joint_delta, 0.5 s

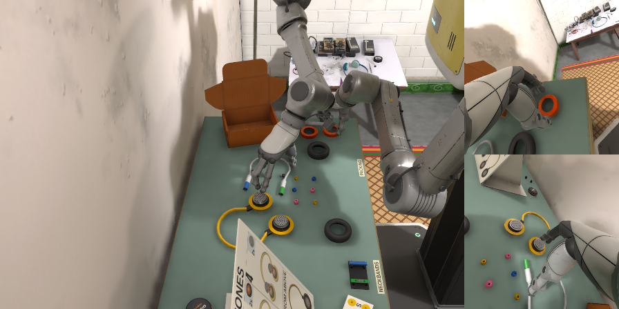R joints 66 28 -109 109 10 -55 92, 486 68 65, 0 0 -100, 77 64 0, 104, tips 9 -10 133, 25 111 135, 7 112 135, -11 44 71. L joints 19 6 -82 107 0 -70 33, 306 -188 33, 0 0 -100, -50 87 0, 58, tips 13 -13 134, 25 -88 136, 6 -88 135, -11 -43 72. Torso joints 849. Camera 528 898 887, 7 -74 -67, -100 -3 -6

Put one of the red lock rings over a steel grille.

R500500500500500501500500t500500500i500501500m500500500r500500500 L496505496472501538493490t501495501i500505500m500505500r500500500
